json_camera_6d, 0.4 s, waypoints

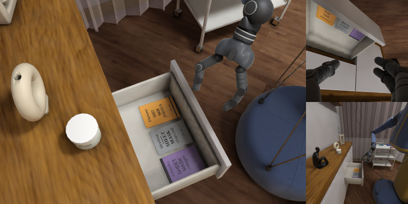R 181 -24 891, -37 83 42, 82 51 -28, 87, tips 0 -56 177, 15 54 178, -15 55 178. Camera 1127, -2 -45 -89
{"arm": {"position": [0.181, -0.024, 0.891], "rotation": [0.447, -0.240, 0.862, 0.815, 0.506, -0.282], "gripper": 0.087, "thumb": [0.000, -0.056, 0.177], "index": [0.015, 0.054, 0.178], "middle": [-0.015, 0.055, 0.178]}}

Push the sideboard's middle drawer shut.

{"arm": {"position": [0.247, 0.003, 1.022], "rotation": [0.419, -0.233, 0.877, 0.830, 0.490, -0.267], "gripper": 0.088, "thumb": [0.000, -0.056, 0.177], "index": [0.015, 0.054, 0.178], "middle": [-0.015, 0.055, 0.178]}}
